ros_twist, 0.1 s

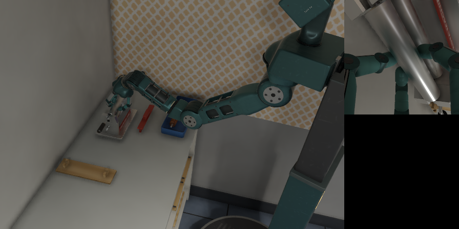R 733 102 110, 40 17 -90, -76 61 -23, 25, tips 0 -15 147, 27 16 153, -13 7 147. Base. Camera -179 921 1025, 46 -63 -62, -79 -61 5

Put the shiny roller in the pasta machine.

twist: {linear: {x: 0.000, y: -0.001, z: -0.045}, angular: {x: 0.00, y: 0.00, z: 0.00}}
gripper: {position: 0.010}
thumb: {thumb_x: 0.000, thumb_y: 0.000, thumb_z: 0.000}
index: {index_x: 0.000, index_y: 0.000, index_z: 0.000}
middle: {middle_x: 0.000, middle_y: 0.000, middle_z: 0.000}
cmd_vel: {linear: {x: 0.000, y: 0.000}, angular: {z: 0.00}}
